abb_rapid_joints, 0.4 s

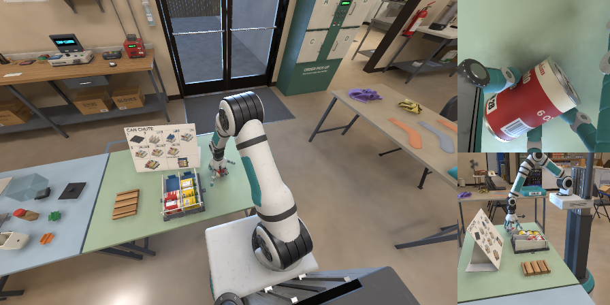R joints -10 44 109 0 27 -24, 548 89 35, 0 0 -100, 83 56 0, 55, tips 0 -36 147, 105 -34 136, 20 29 147, -20 30 146, -106 -34 135. Torso joints 718. Base. Camera 17 168 879, 61 -16 -77, -26 -97 0
MoveAbsJ [-10.3,44.4,108.7,-0.1,26.6,-24.0], vmax, fine, tool0;
g_MoveTo 55.5;
Set_thumb [0.0,-36.0,146.8];
Set_index [104.8,-34.1,136.3];
Set_middle [20.0,29.0,146.6];
Set_ring [-20.3,29.7,146.3];
Set_little [-106.0,-34.3,135.2];
Set_torso [718.1];
Set_base [0.0,0.0,0.0];

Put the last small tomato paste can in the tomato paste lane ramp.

MoveAbsJ [-12.9,37.2,110.3,-0.1,32.1,-32.8], vmax, fine, tool0;
g_MoveTo 40.5;
Set_thumb [0.0,-24.1,142.8];
Set_index [100.6,-32.8,139.8];
Set_middle [16.6,21.6,144.3];
Set_ring [-17.0,22.4,144.0];
Set_little [-100.0,-32.3,140.2];
